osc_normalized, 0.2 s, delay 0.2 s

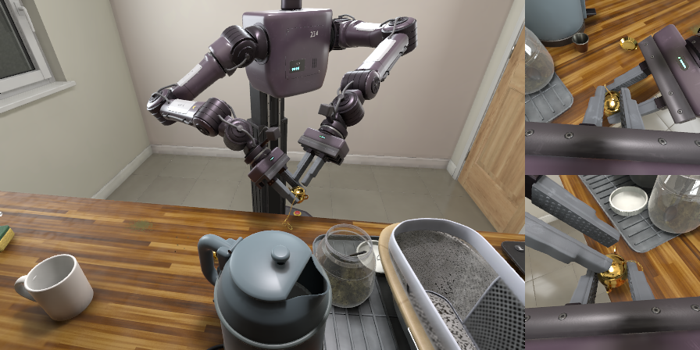R 504 -322 81, 70 37 -62, 47 -88 0, 35. L 507 -311 128, 14 -78 -61, -99 -17 0, 18. Camera 922 -678 495, -71 44 -54, 54 84 -3

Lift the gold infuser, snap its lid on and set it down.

[-0.068, -0.127, -0.045, 0.000, 0.000, 0.000, 1.00, -0.019, 0.109, 0.122, 0.000, 0.000, 0.000, 0.67]
